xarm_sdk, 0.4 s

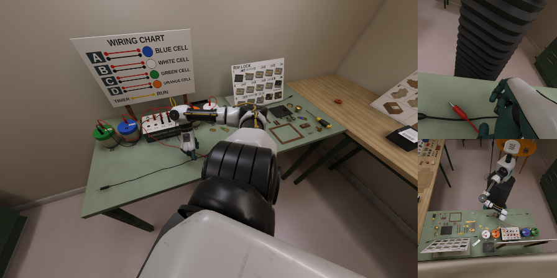R 228 -436 47, -25 -12 -96, -30 95 -5, 25, tips 16 19 106, 16 75 107, 6 43 75, -10 40 66, -22 39 59. Base. Head -68 50. Camera 22 -78 658, 23 -59 -77, -93 -37 1
arm.set_servo_cartesian([227.8, -435.7, 46.6, -177.3, -15.8, -163.2])
arm.set_gripper_position(225)
arm.move_thumb(16.3, 18.7, 106.2)
arm.move_index(16.5, 74.8, 107.4)
arm.move_middle(6.2, 43.3, 74.5)
arm.move_ring(-10.0, 40.1, 65.7)
arm.move_little(-21.6, 38.9, 59.4)
base.move(0.0, 0.0, 0.0)
head.move(-68.1, 49.9)

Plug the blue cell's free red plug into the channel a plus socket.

arm.set_servo_cartesian([211.5, -446.1, 44.4, -180.0, -16.0, -159.0])
arm.set_gripper_position(229)
arm.move_thumb(16.3, 18.7, 106.1)
arm.move_index(16.6, 75.3, 107.5)
arm.move_middle(6.2, 43.3, 74.6)
arm.move_ring(-10.2, 39.9, 65.3)
arm.move_little(-21.2, 39.0, 58.8)
